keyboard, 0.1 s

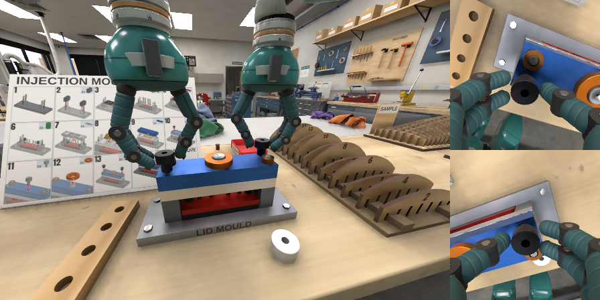R 71 88 272, -1 100 1, 100 1 -8, 28, tips 0 -23 145, 12 22 147, -12 22 146. L -91 86 209, 0 100 1, 88 0 48, 28, tips 0 23 145, 12 -22 146, -12 -23 147. Base. Head 7 22. Camera 1080, 0 37 93, 100 0 0

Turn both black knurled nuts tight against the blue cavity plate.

R> q12 l1 L> q12 x1
